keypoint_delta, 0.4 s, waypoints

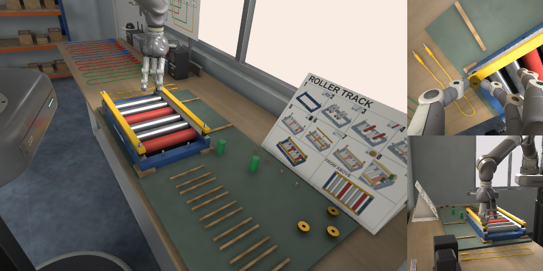R -165 417 981, 0 100 0, -6 0 -100, 21, tips 0 -24 175, 30 96 176, 0 21 177, -30 102 174. Base. Camera 1363, 5 58 81, 100 -8 0

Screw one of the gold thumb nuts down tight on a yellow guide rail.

R501500500498501504500501495t500498500i500500500m500502500r500500499 B500500500
